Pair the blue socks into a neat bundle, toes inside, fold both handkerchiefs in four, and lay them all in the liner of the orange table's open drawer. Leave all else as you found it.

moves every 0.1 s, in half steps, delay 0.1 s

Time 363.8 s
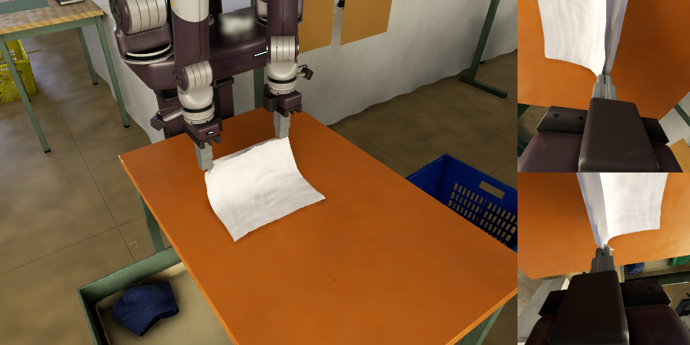C538 R468643443499600500553501415002e471516438 L514643472500600501447499585002e514516480

R534524447519500513500 L534526447523498502500
R541534434521500516500 L542534435525500502500
R541542434521500516500 L542542435525500505500
R539546441519500516500 L539548441522500505500
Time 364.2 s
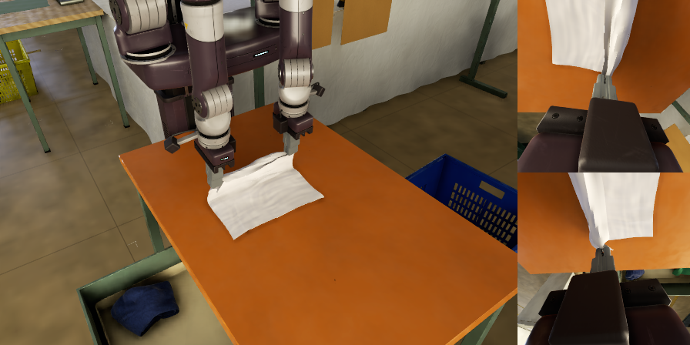C538 R476651430488598516552520417002e475526430 L523650459498598520446482582002e521529470

R531544453516500513500 L529546454519500504500
R523538468512500508500 L523540468515500503500
R510522484505500503500 L513522484
hold
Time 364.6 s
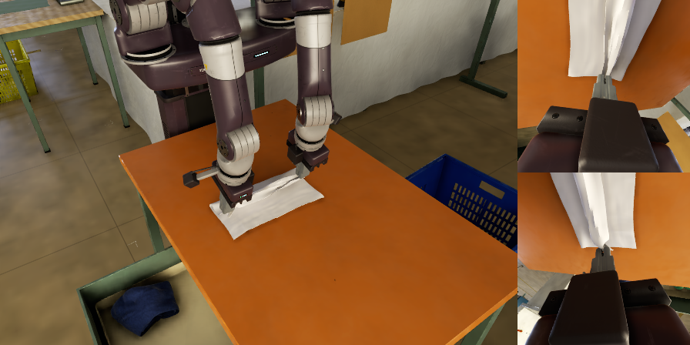C538 R481659422481595526550532420002e478537425 L528659451495595532447471579002e525541464

hold
L498498504
hold
R502500499501500502500 L502502499503500500500
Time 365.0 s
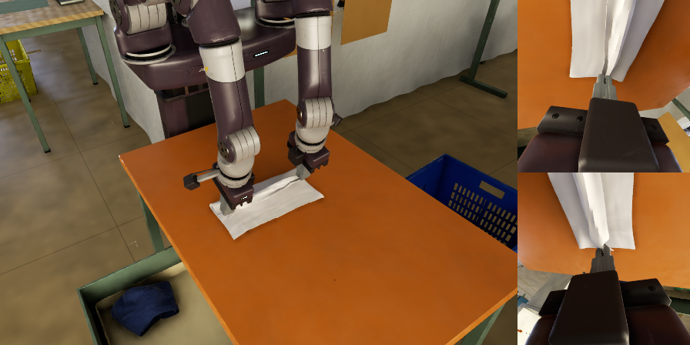C538 R481659422482595525550531419002e478538425 L528659451495595531447472580002e525542463

R508510491503500503500 L508510491504500502500
R513520484505500503500 L514520480505500503500
R516526479505500503500 L518524475505500503500
R516524479504500505500 L519524476507500502500
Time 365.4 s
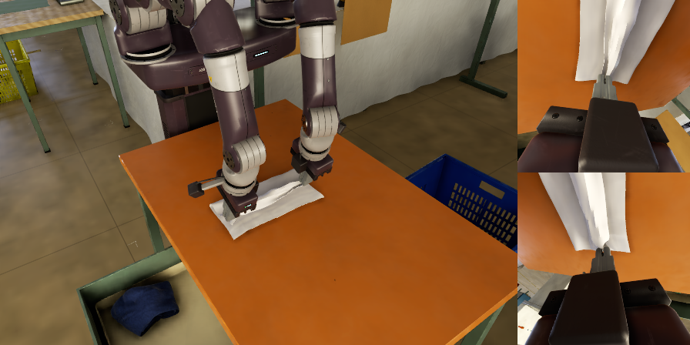C538 R483663418479594529550535421002e480545423 L530662447494593535447467578002e527549461

R514522483504500505500 L517522477506500500500
R513520484505500503500 L514520480504500502500
R508512491 L509512489
hold
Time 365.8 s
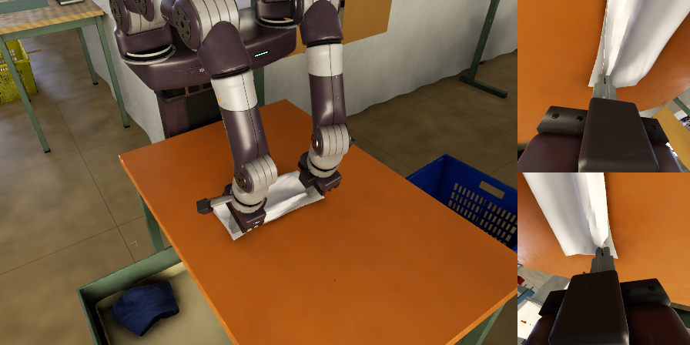C538 R486668415477592532549539422002e481552422 L533667443492592539448463577002e529557460

hold
hold
hold
hold
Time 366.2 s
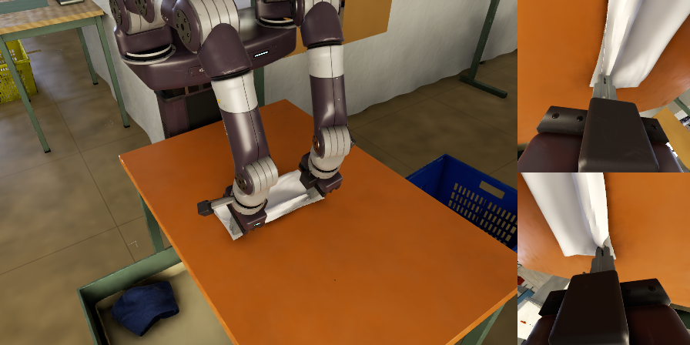C538 R486668415477592532549539422002e481552422 L533667443493592538448464577002e529557460

R500498503500500500514 L498500501500500500514
hold
L500498503
hold
R503484497 L502488499
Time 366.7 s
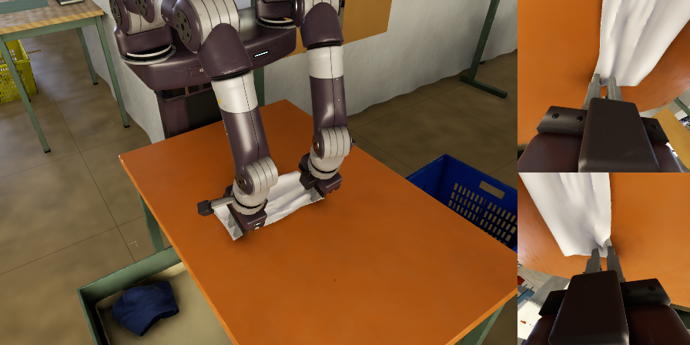C538 R486668415477592532549539422016e481552422 L533667443493592538448464577016e529557460

R510456487497500500500 L502474490
R517430486488502495500 L503458485497500500500
R519416497477508488500 L503448485494500500500
R523428517471522488500 L505440490486500496500
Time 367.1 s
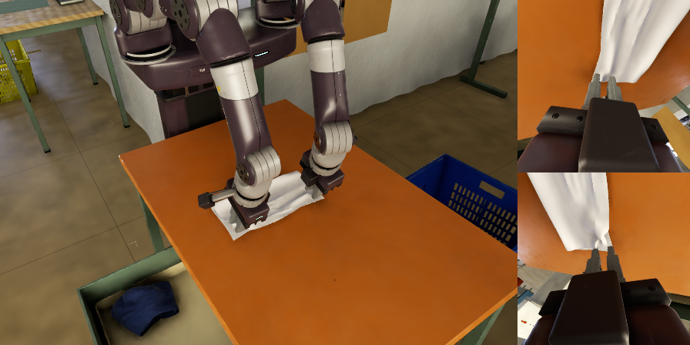C538 R488660412479594528549535420016e480545423 L534662440493592538448464577016e529554460

R531458537472540495500 L510438497478498495500
R537484550479552502500 L524446506475494495500
R541498554484558503500 L541460515478490495500
R541502554486558502500 L553474523483488496500
